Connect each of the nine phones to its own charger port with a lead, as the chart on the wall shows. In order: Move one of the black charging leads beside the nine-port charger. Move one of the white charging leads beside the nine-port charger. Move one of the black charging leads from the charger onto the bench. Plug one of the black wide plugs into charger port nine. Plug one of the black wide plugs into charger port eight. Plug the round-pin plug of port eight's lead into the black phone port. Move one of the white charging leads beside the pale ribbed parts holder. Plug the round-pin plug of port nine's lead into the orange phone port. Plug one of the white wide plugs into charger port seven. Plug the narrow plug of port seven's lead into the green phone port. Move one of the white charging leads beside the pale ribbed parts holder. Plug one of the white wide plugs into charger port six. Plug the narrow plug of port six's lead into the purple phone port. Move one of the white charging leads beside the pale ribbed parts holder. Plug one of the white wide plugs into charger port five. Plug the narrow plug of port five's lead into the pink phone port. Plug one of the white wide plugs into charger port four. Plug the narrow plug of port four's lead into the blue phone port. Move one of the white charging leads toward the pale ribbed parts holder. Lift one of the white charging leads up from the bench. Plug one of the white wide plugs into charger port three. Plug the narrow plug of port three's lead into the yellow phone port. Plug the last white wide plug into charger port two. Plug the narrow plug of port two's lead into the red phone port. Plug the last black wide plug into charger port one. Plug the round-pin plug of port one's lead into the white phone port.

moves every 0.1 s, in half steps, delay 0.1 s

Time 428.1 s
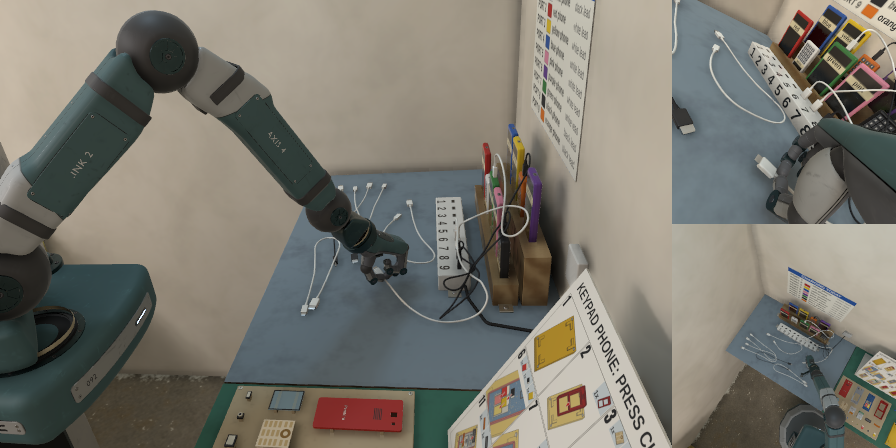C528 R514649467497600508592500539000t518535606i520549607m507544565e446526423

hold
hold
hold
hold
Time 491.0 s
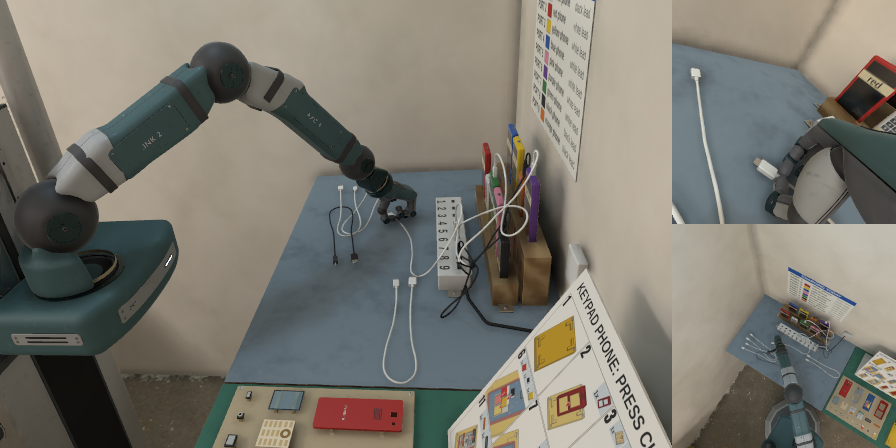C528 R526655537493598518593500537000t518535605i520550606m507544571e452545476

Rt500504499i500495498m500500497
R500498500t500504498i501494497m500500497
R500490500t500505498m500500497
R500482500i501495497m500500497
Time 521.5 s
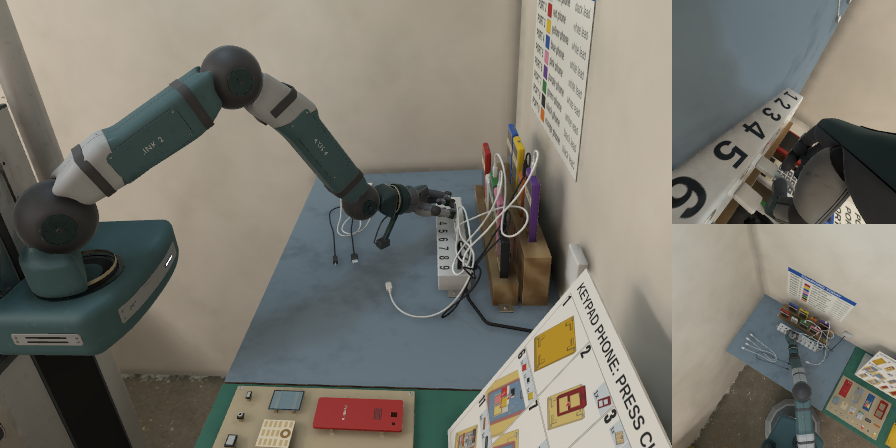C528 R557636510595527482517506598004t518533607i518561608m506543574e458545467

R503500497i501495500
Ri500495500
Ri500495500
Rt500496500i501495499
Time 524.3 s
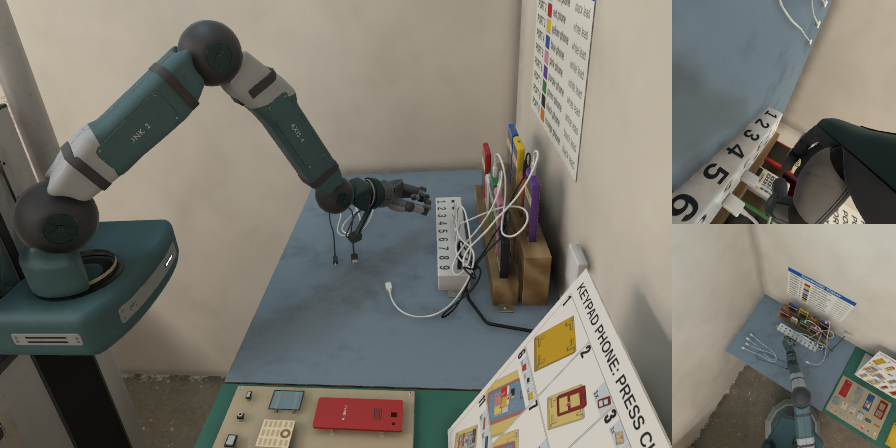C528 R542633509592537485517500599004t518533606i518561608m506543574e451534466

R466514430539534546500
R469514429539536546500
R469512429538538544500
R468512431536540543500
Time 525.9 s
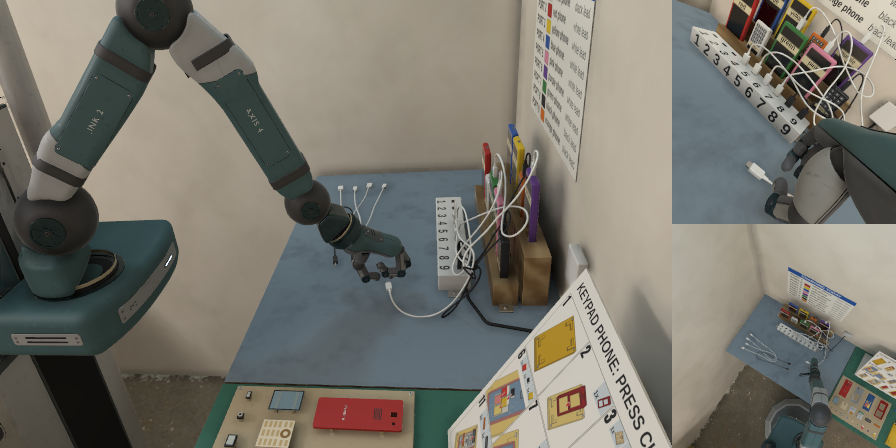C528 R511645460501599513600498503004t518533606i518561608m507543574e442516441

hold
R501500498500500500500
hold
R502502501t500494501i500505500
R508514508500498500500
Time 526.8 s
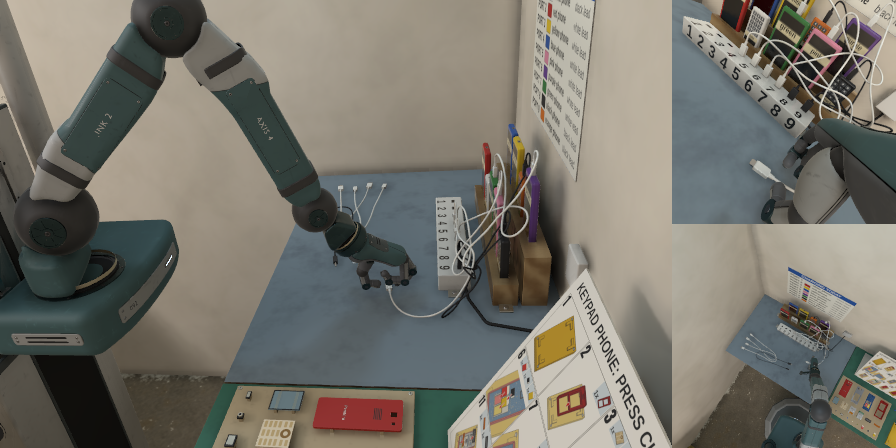C528 R513650461500599514600500502012t518528607i518566608m507543574e446519442

R503520503
R502520501
R500518500
hold
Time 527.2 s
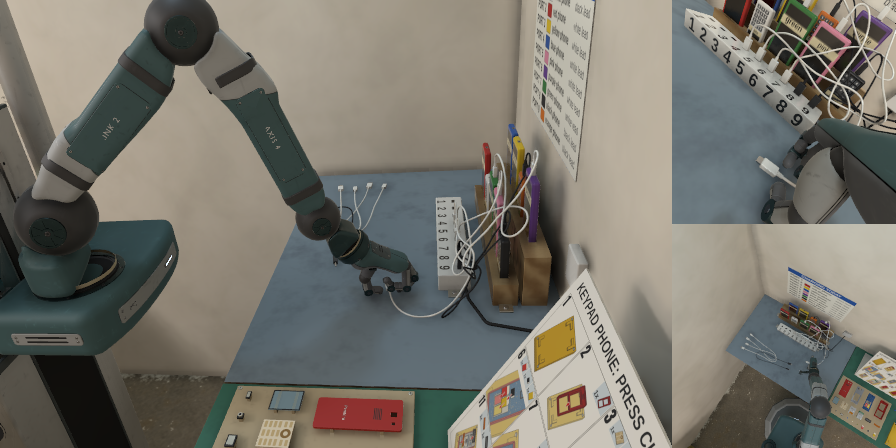C528 R514654462500599514600500502012t518528607i518566608m507543574e449522443

R498504499
Ri499500500
R500504500
Rt500505500i500495500
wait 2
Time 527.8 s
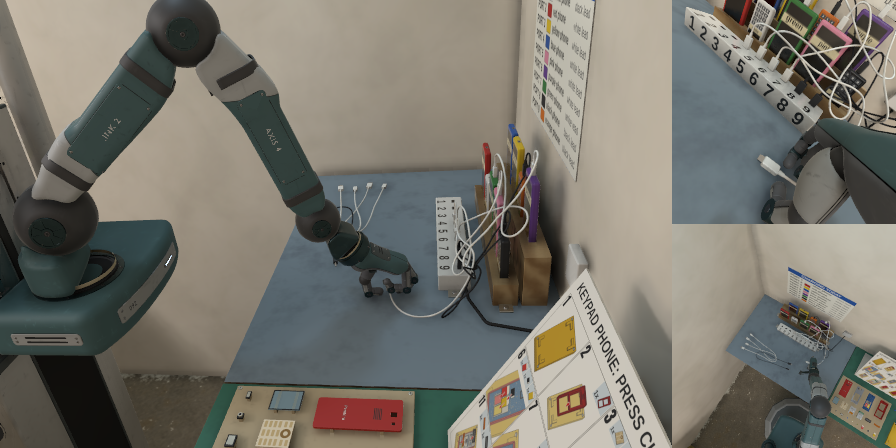C528 R514655462500599514600500502009t518529606i518564608m507543574e450523443

Ri501495500
hold
Rt500502501i501496501
Rt500503501i500496501
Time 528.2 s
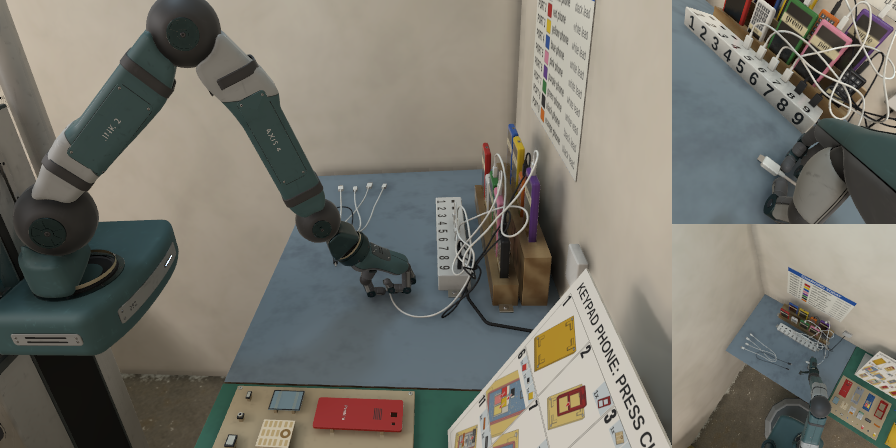C528 R514655462500599514600500502003t518533606i519558607m507543574e450523443

Ri500496501
Rt500503500i500495500
Rt500503500i501495500
Rt500503500
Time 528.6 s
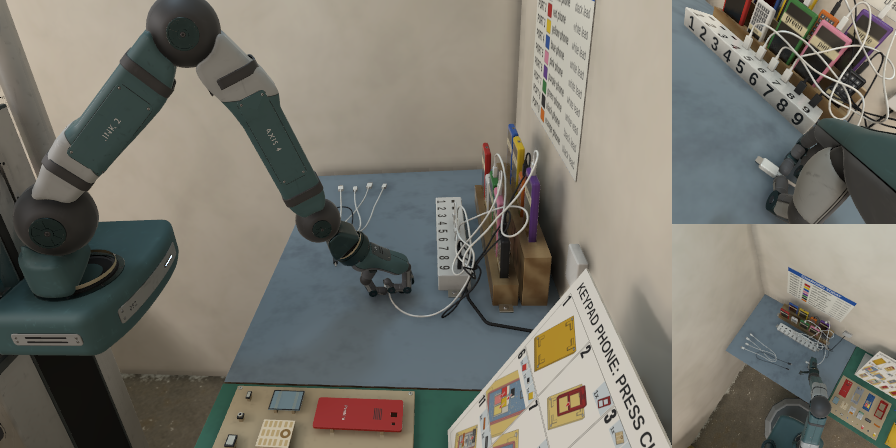C528 R514655462500599514600499502000t518536606i519553608m507543574e450523443

Rt500499500i500499500
Rt500501499i500498499
Rt500503499i500496498m500500497
R498504499
Rt500503499m500500497
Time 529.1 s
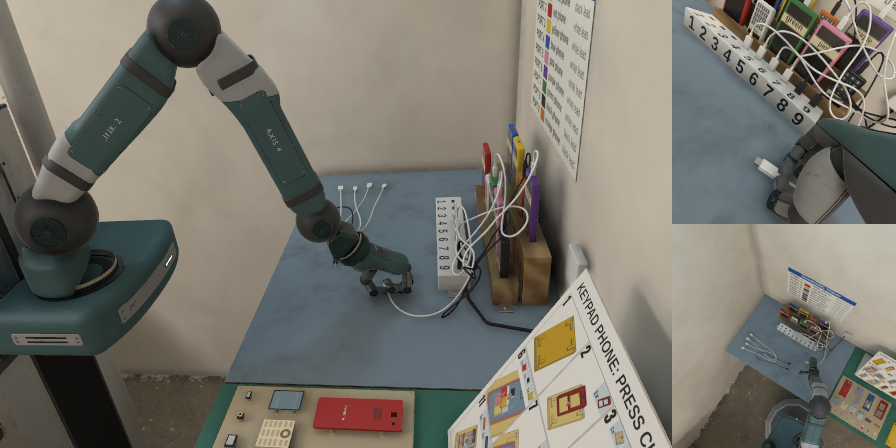C528 R514655462500599514600499502000t518536606i519552607m507543573e450523443

Rt500503499m500500497
R498496499
R498488499
R500478500m500501498
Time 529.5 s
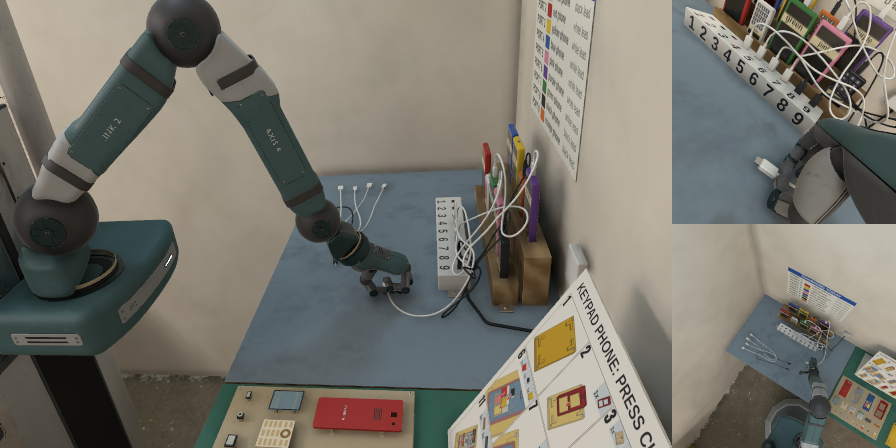C528 R514655462500599514600500502000t518537606i519551608m507543569e450523443

R500472500t501504498i501496498
R500464500t500503499i500497499m500501498
R500458500
R500470500
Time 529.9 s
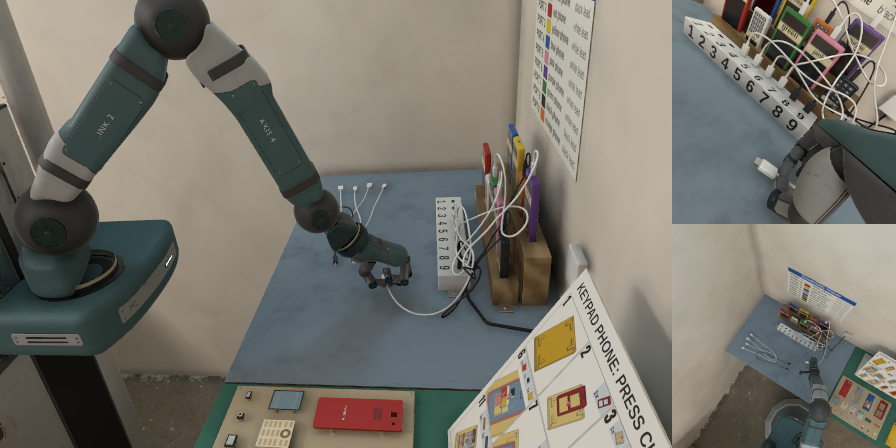C528 R514649462500599514600500502000t518537606i519551608m507544567e446519442

R500488500
hold
R500500500
R499498502500498500500t501504498i501496497
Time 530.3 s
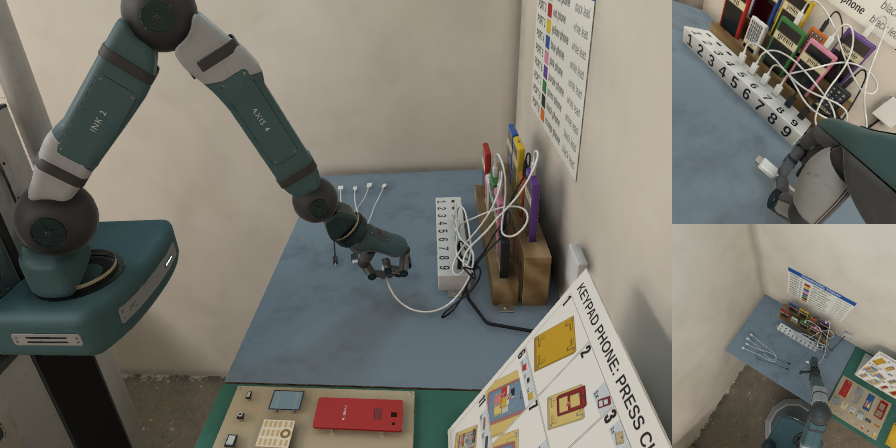C528 R514645462500599514600500502000t518537606i519551608m507545567e443517442

R505490519495488496500t501507497i502494496
R510480539490478492500t501508496i502493495m500500499
R511472552487470488500t501509496i501492495m500500498
R511468558486468486500t501509495
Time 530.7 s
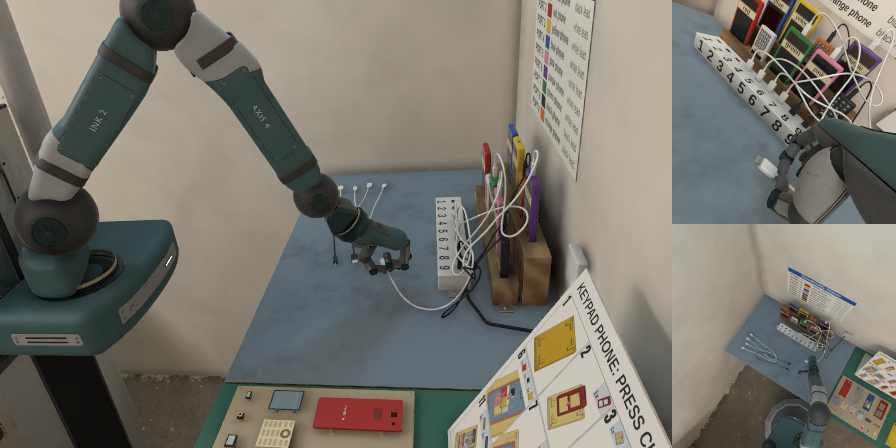C528 R515643466502599511599497510000t518537606i523550608m507545567e442516443

R514468560486468486500t501510495i499492495m500500498
R516468561485468483500i502491494m500500498
R517470559485468483500
R518470557485468483500
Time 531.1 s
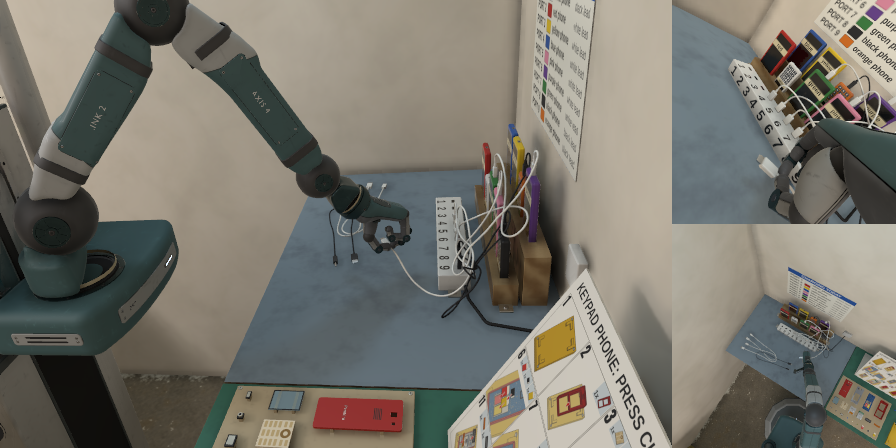C528 R518637477511599502594489533000t517538606i519551608m507545564e440515447

R518470555485470483500
R518470555483470482500
R519470553484470481500
R521472554484470481500
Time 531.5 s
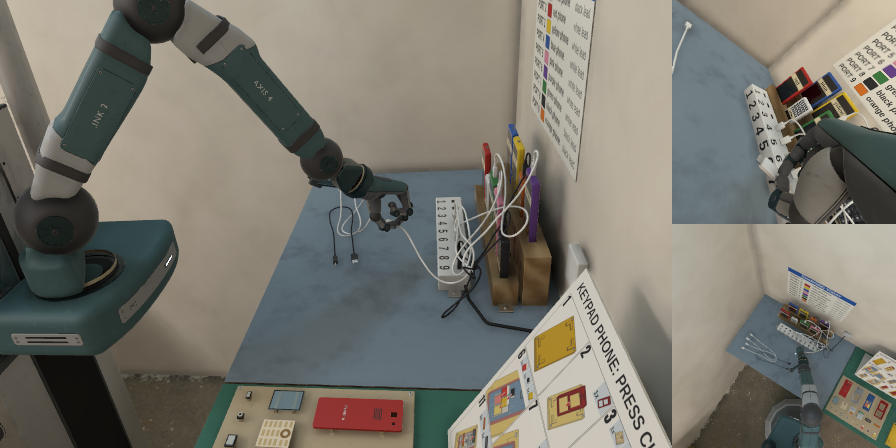C528 R523630488523597494582484554000t517538606i519551608m507545563e438515451

R521472554484472481500
R519470553483472478500
R519470553483472478500
R519470553483472478500t502510494i502490493
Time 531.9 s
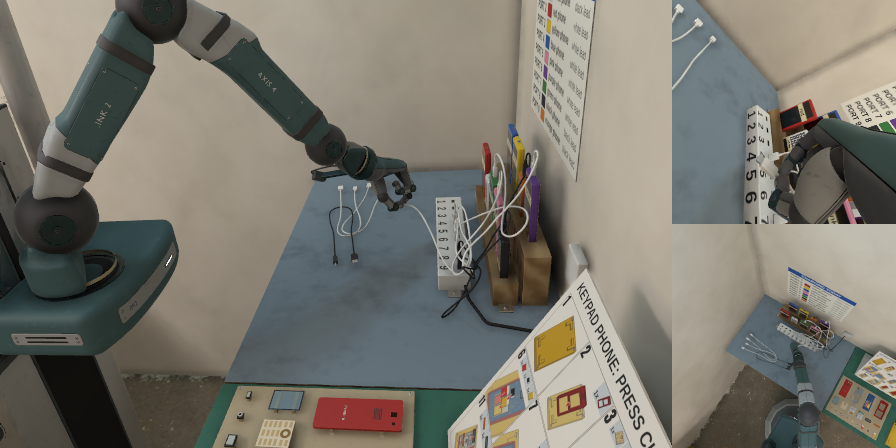C528 R528624498539592489567481572000t517538606i519551608m507545563e437515454

R522470552483474478500t502510495i502491494
R523468550484474476500t502511494i502489493
R526468547482476475500t502513492i502488491
R529466546482476475500t502515491i503486490
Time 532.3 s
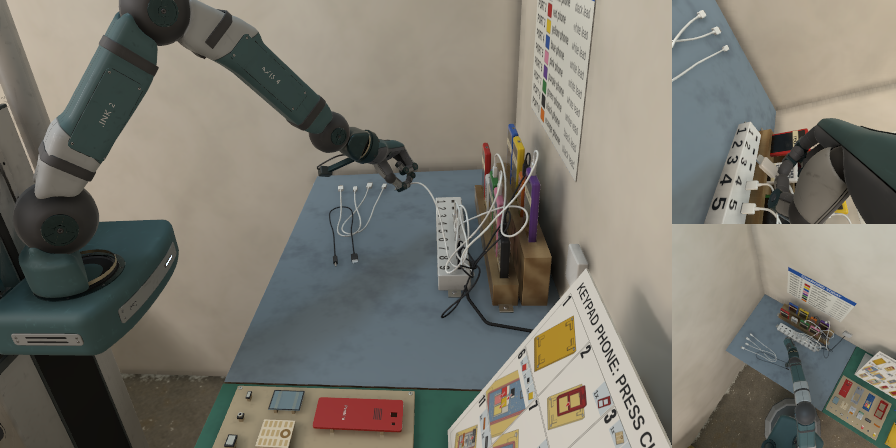C528 R533618508555582487548481585000t517538606i519551608m507545563e437517458

R534464544483478473500t503517490i503485488
R538464539481480473500t503519488i504483486
R544464535481480473500
R549462533480482470500i504482486
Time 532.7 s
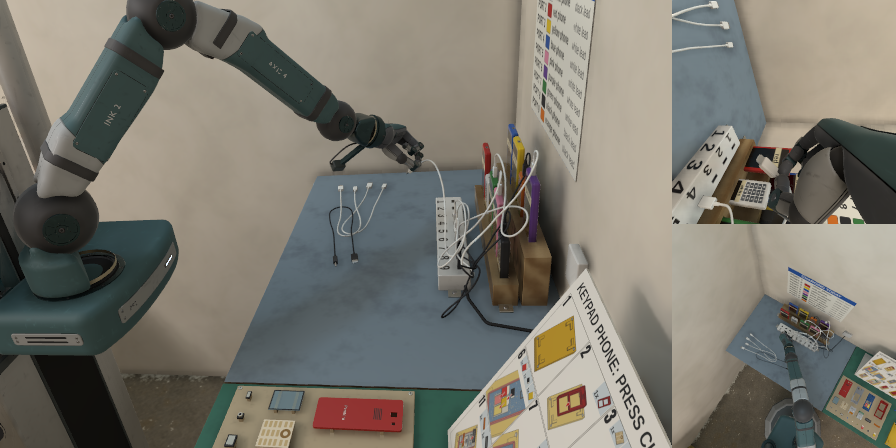C528 R541610517571569486531486594000t517538606i519551608m507545563e439519461

R554460527480484470500
R561458521480486470500
R564458518477488471500
R566458518478488469500t503520487
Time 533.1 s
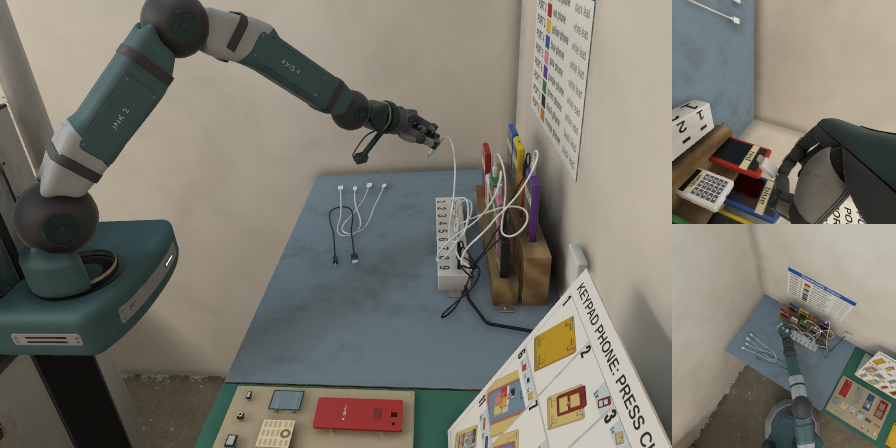C528 R552601523585551486518496598000t517538607i519550608m507545563e442523463

R566460518478490469500
R566462518478490469500
R565462516476492469500
R565464516476492469500
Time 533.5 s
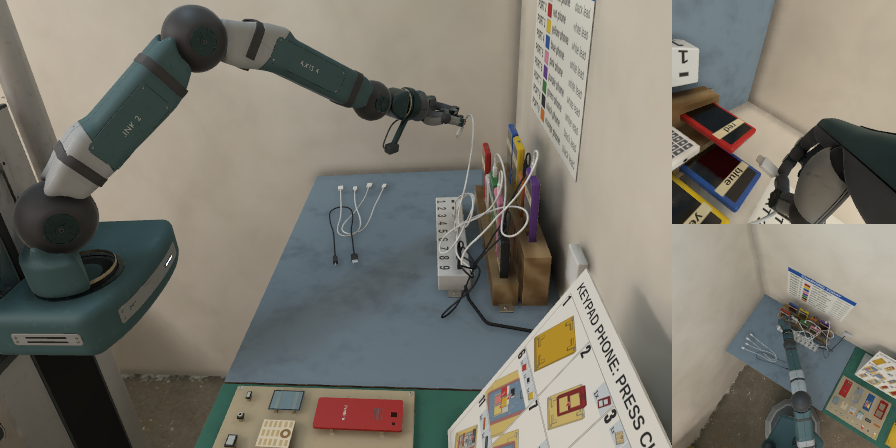C528 R567592527595529487511509599000t517538607i519551608m507545563e448530465

R567466517475494470500
R567470517477494471500
R561484510483498478500
R555498503491500485500
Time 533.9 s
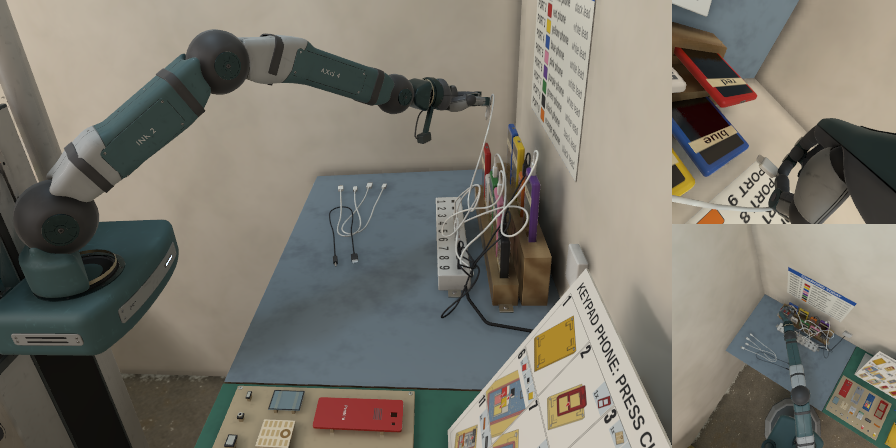C528 R581584530599507488510524597000t517538607i519551609m507545563e454541468

R544512499494502493500
R531522498
R518526499t503518488i504483486m500501499
R510526497t502514492i503486490
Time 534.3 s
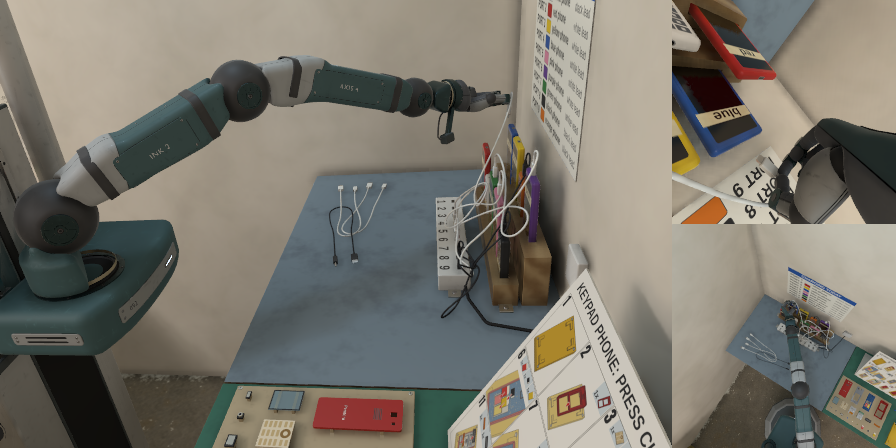C528 R590585530599500487512529595000t517538607i519551609m507545563e460553469

Rt502510494i502490493m500501498
R501506498m500500499
hold
R500500500m500500501
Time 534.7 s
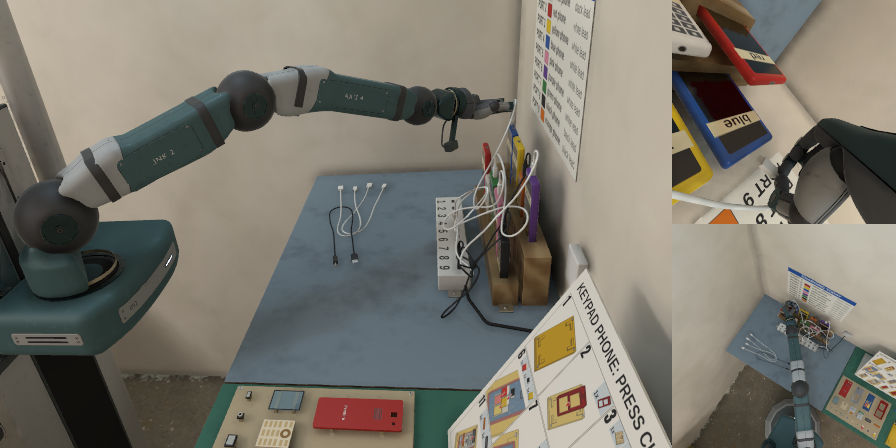C528 R592589530599500487512529595000t517538607i519551609m507546561e461556470

hold
R500500500501500498500
R500502500499500491500
R500504500499498487500
R500506500498498488500
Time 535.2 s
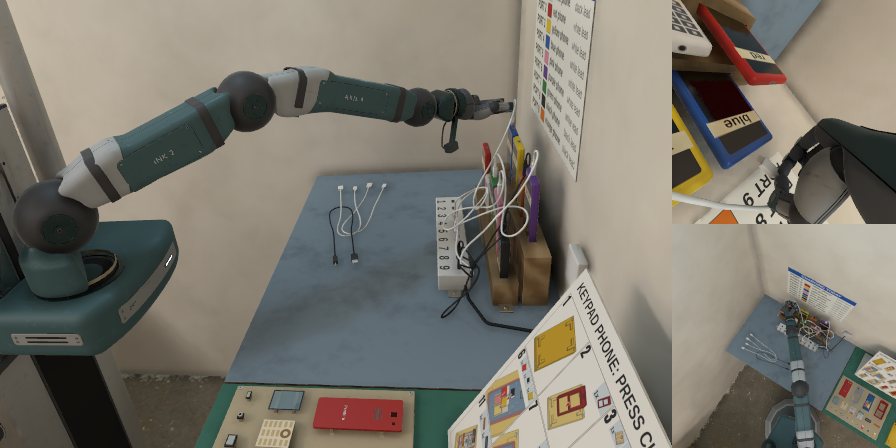C528 R592589530599499487513528595000t517538607i519551609m507546562e461556470

R499506497499500493500
R499506497
R501506498499500497500
R500504500
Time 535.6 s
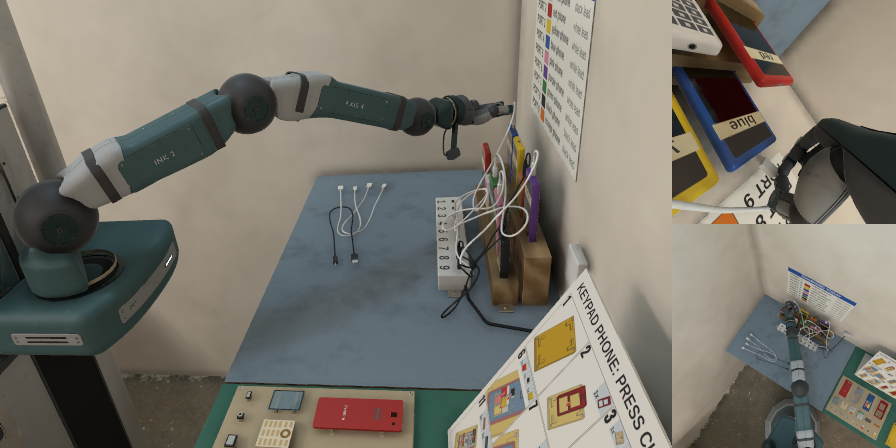C528 R592590530599492488514528595000t517538607i519551609m507546562e461557470

R500502500
hold
hold
R501502503
R500502504
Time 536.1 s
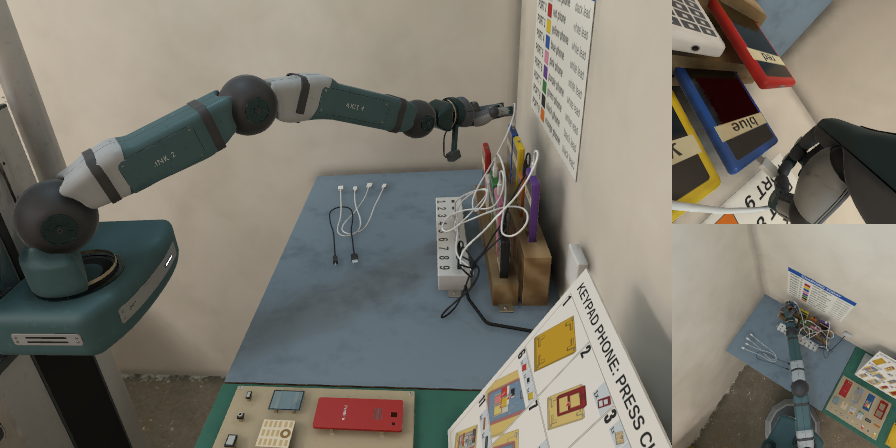C528 R592591530599491488514529595000t517538607i519551609m507546562e461558470

R501502507
R500502506502500501500
R499502502512500498500
R498500495521502496500t502511494
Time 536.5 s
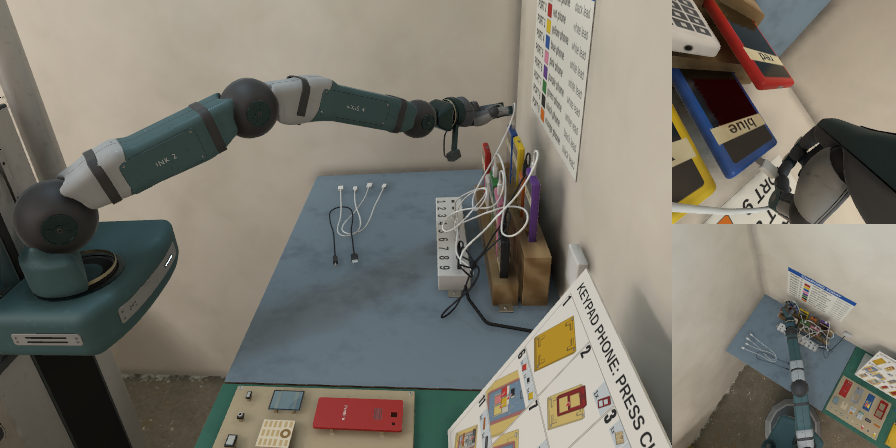C528 R592591531599491488514527595000t517538607i519551609m507546562e462559470

R497500490526502495500t502513493i502488491
R498500488528502496500t503515491i503486489
R498502488528502494500t503517490i503485488
R498504488526500494500t504518488i504483486
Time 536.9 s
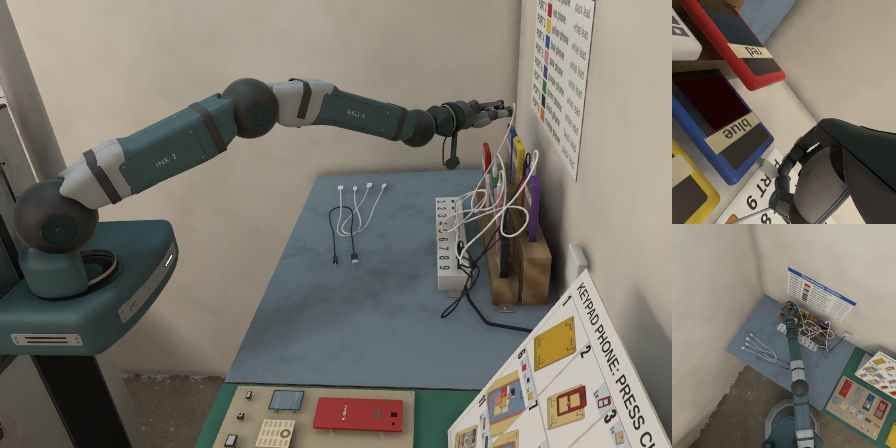C528 R592590529598490485516509598000t516538607i519551609m507546562e462559470

R499506493517500496500t504520487i504482485
R500510496
hold
hold
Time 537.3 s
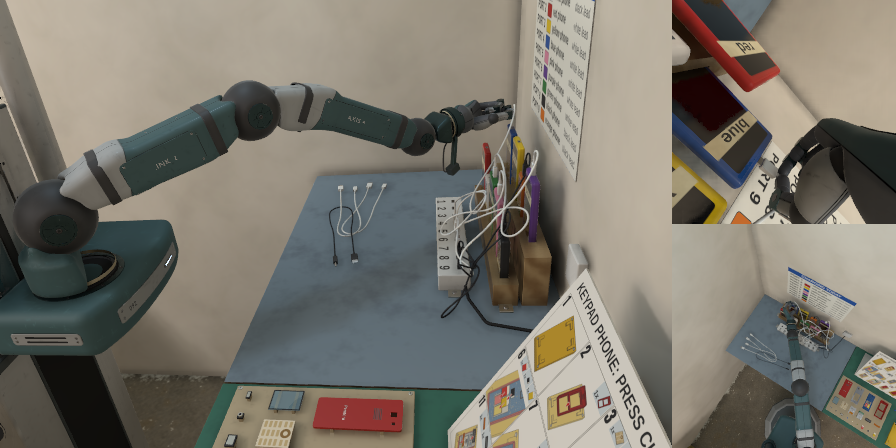C528 R591590528598489484516499599000t516538607i519551609m507546562e462560470

hold
R498514499
R497518497
R497520497
R498524495
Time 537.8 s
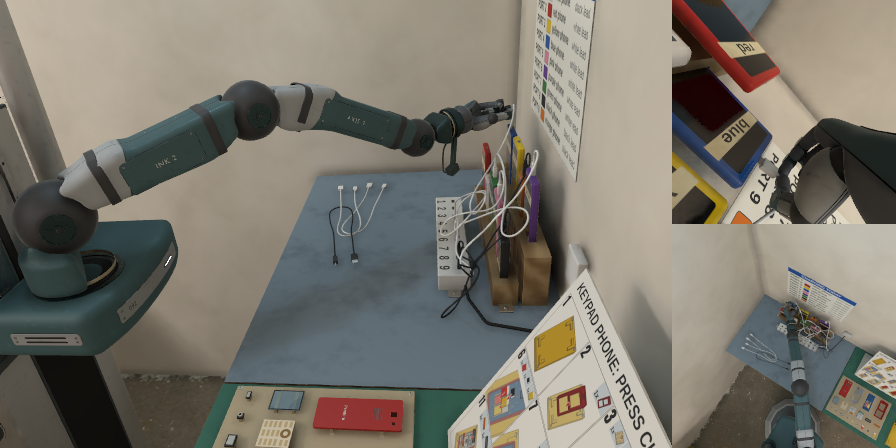C528 R591590528598489484516498599000t516539607i519551609m507546562e462560470

R500528496
R501528498
hold
hold
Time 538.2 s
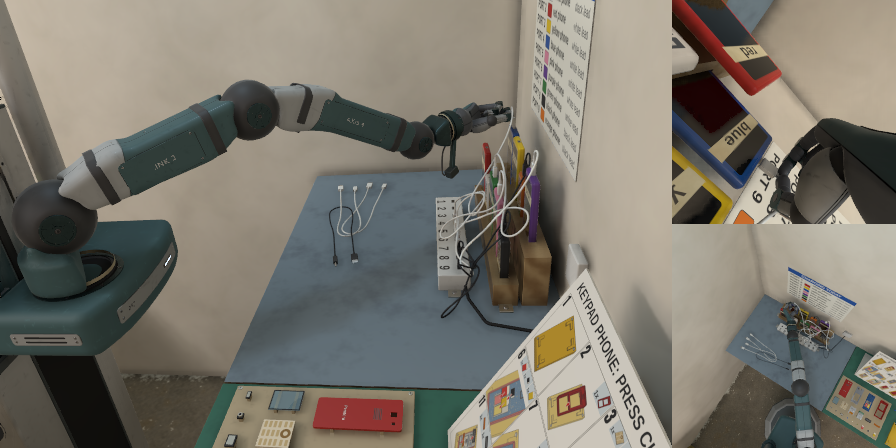C528 R590591527598488484516498599000t516539607i519551609m507546562e462560469

R506526500
R509526499
R509526499
hold
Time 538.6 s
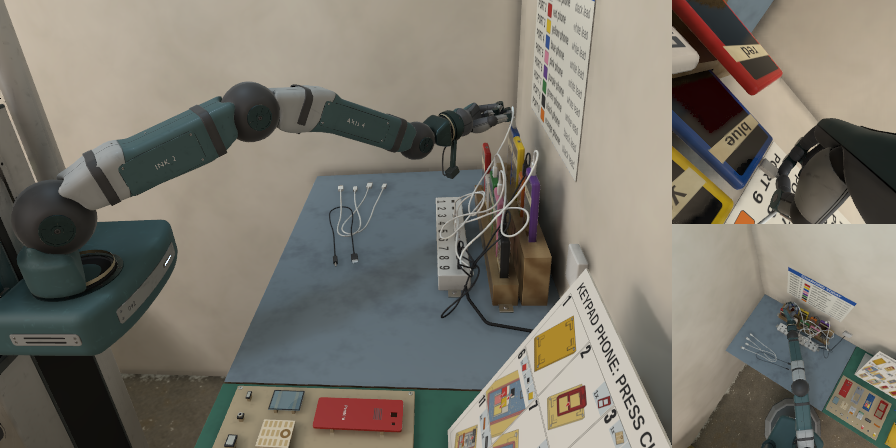C528 R591592527598489484516498599000t515539607i519551609m507546562e463561469

hold
R500522500
R502522501
R504522502
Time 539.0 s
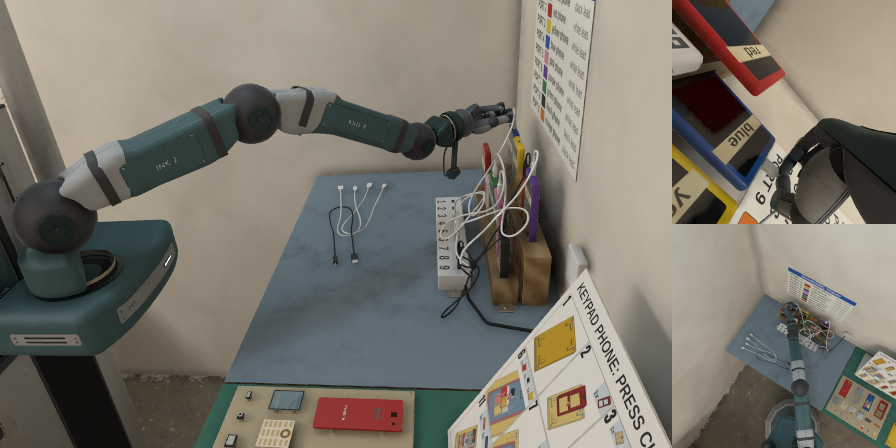C528 R591592527598489484516498599000t515539607i519551609m507546562e463561469

hold
R504522500
R503522497
R502522496
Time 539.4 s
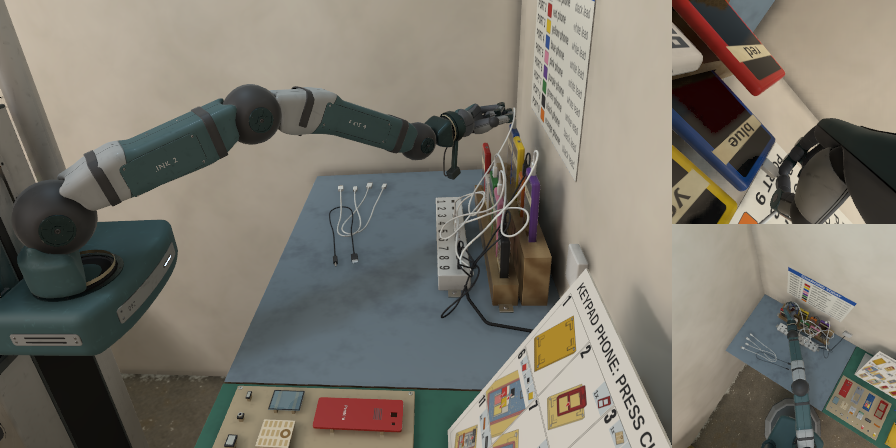C528 R591592527598489484516498599000t515539607i519551609m507546562e463562469

R501522498
R502522501
hold
hold
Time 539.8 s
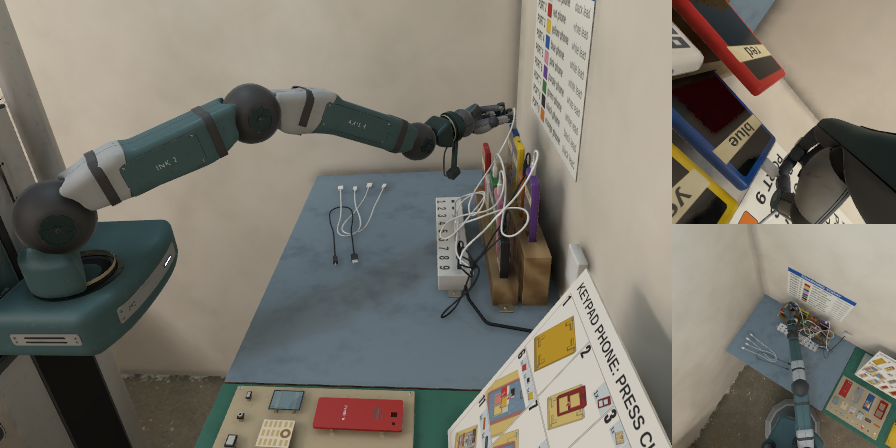C528 R591592527598489483516498599000t515539607i519551609m507546562e463562469

R502514501m500499500
R499506502t504513492i503488490m500499503
Rt503502497i500502496
R500506500t502493499i499512499m499497508
